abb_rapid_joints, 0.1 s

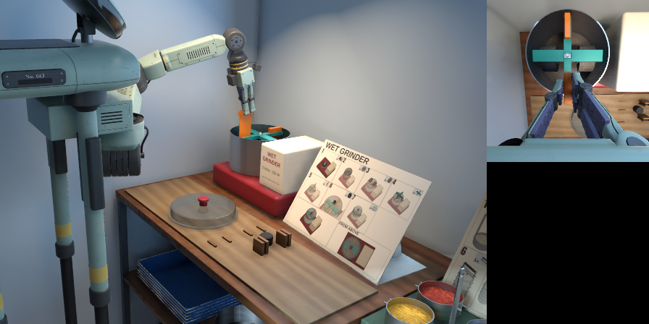R joints -67 113 73 84 74 94 -22, 773 182 1077, 26 1 -96, 0 -100 -1, 13. Torso joints 620. Base. Camera -265 -1237 1479, 56 76 -33, 82 -58 4
MoveAbsJ [-66.9,113.4,73.2,83.6,73.9,93.9,-22.3], vmax, fine, tool0;
g_MoveTo 13.3;
Set_torso [619.9];
Set_base [0.0,0.0,0.0];

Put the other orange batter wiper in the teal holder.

MoveAbsJ [-68.4,111.0,74.3,87.3,75.3,91.1,-23.7], vmax, fine, tool0;
g_MoveTo 0.5;
Set_base [0.2,0.0,0.0];
